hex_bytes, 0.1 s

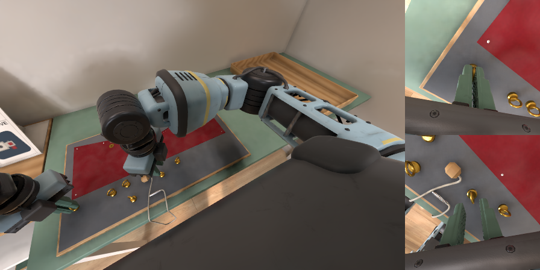R -131 374 159, 1 100 -1, 7 1 100, 21. L -353 403 61, 0 100 1, 61 -1 79, 4. Base. Camera 448, 0 80 60, 100 0 0

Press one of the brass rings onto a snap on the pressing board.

800800800800800800CDF86588D77F80F7F190AFED800800800
